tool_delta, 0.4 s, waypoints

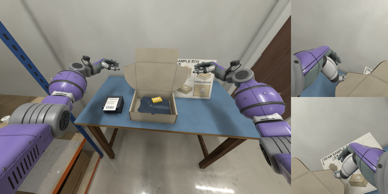R 308 257 555, -82 35 45, 43 -15 89, 42, tips 15 18 125, 21 75 126, 4 75 125, -13 76 122. L -183 259 601, 89 35 30, 26 14 -95, 42, tips 15 -18 124, 21 -75 126, 4 -76 125, -12 -76 122. Base. Head -6 41. Camera 533, 0 66 76, 100 0 0

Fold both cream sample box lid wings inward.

R497483552500500500501t500500500i500499500m500500500r500500500 L500519552500500500501t500500500i500499500m500500500r500500500 E501500
